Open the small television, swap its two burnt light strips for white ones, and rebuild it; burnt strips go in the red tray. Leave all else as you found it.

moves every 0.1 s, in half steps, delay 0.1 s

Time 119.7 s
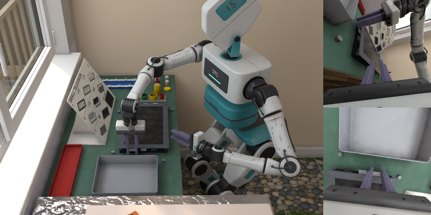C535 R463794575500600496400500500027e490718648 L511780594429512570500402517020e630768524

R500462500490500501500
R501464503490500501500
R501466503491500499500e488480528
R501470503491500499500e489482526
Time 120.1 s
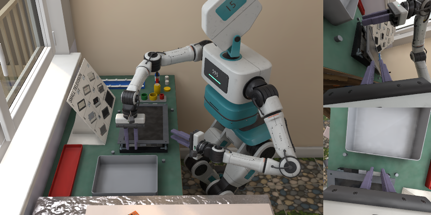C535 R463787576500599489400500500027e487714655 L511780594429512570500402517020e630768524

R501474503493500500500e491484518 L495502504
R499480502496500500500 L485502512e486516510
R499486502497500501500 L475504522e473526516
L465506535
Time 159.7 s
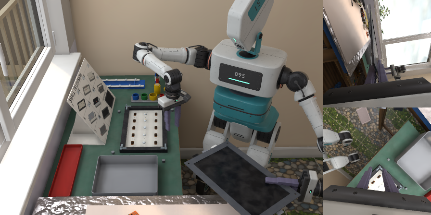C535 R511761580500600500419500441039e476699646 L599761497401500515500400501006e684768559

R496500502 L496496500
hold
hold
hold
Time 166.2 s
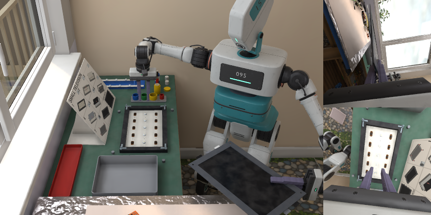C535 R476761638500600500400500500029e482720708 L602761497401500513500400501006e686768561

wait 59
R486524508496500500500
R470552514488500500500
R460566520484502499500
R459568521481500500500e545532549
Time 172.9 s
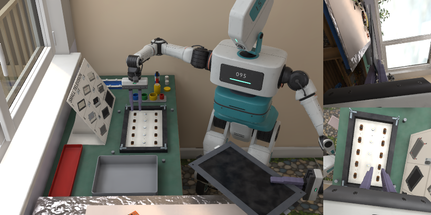C535 R465781643501599484400501500029e495729723 L602761497401500513500400500006e686768561

R493562503e523512519
R499550502
R500528500499500502500
hold
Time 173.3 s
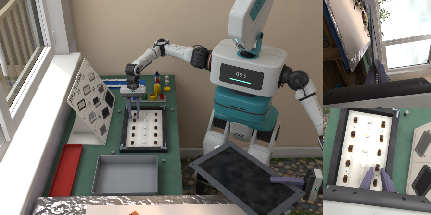C535 R461797645501597475400501500029e500731726 L602761497401500513500400500006e686768561

hold
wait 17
R500500500500500500471
hold
hold
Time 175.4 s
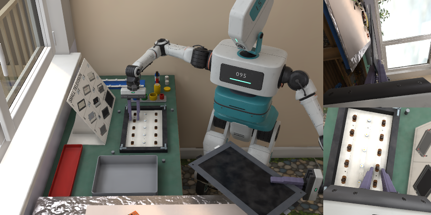C535 R461798645500597474400500500029e500731726 L602761497401500513500400501006e686768561

hold
hold
hold
R500494500
R500478500
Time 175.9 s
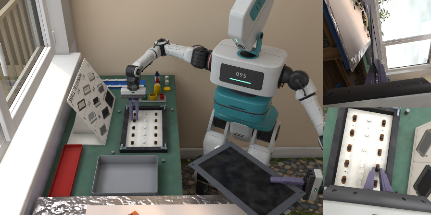C535 R461798645500597474400500500016e500731726 L602761497401500513500400501006e686768561

R500454500
R502426501e496502495
R499406497e487500490
R495398492500500500500e475490480
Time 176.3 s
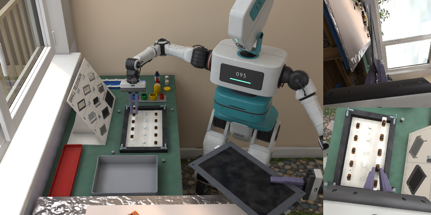C535 R461788645500597474400500500016e500731726 L602761497401500513500400501006e686768561

R485406479501500503500e464486471
R463432449501500510500
R447460422500500514500
R440484411499500516500
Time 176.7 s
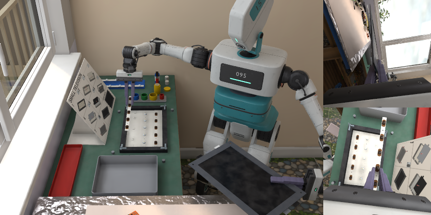C535 R455768636495597475400495500016e492727720 L602761497401500513500400501006e686768561

R436496409498500518500
R435500408497500520500
R435500408497500520500
R436500409497500520500
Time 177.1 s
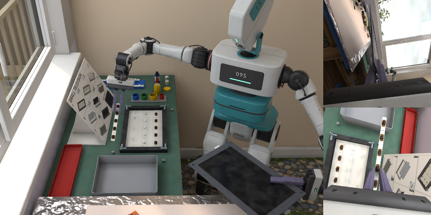C535 R443766619485596475401484499016e480718704 L602761497401500513500400501006e686768561

R436500409497500520500
R435498408497500520500e478472418
R435498408497500520500e483468414
R432496409499500521500e487478410
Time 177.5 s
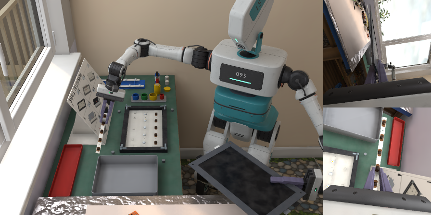C535 R427766596471592475405470499016e473712686 L602761497401500513500400501006e686768561

R434498410499500521500e492488406
R435500408497500520500e501486407
R430498412496500521500e507494405
R420494424498498522500
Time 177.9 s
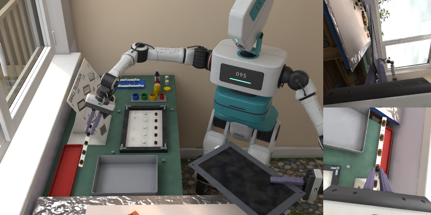C535 R412766576458587475410457500016e471707664 L602761497401500513500400500006e686768561

R407500449498498522500
R396506482498500522500
R405526505498500518500
R442564511500500512500
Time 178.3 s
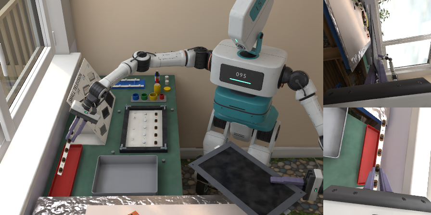C535 R392767567447580474417444499016e474710645 L602761497401500513500400501006e686768561

R474596508
R490604505
R495594504499500502500
R498570503
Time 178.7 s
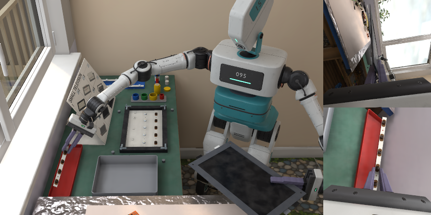C535 R387787568444579474419441499016e475720640 L602761497401500513500400501006e686768561

R499546502
R501520503
R502504501
hold
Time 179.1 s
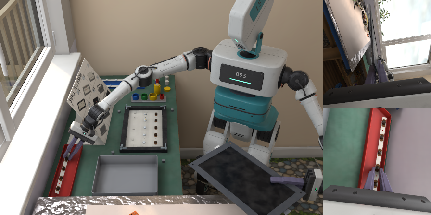C535 R386796568443578474419441499016e476726638 L602761497401500513500400501006e686768561

R500500500
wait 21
R500500500500500500510
R500500500500500500506
hold
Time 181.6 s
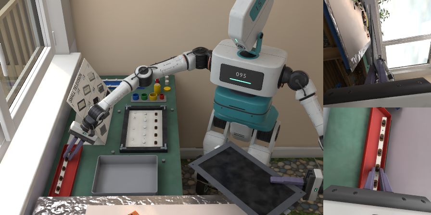C535 R386796568443578474419441499016e477726637 L602761497401500513500400501006e686768561

hold
hold
R502492501
R500466500
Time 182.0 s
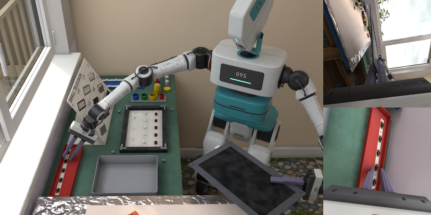C535 R386795568443578474419441499022e477726637 L602761497401500513500400501006e686768561

R520458505499500497500
R555470513499500490500
R584484519500500486500
R601494523500500486500
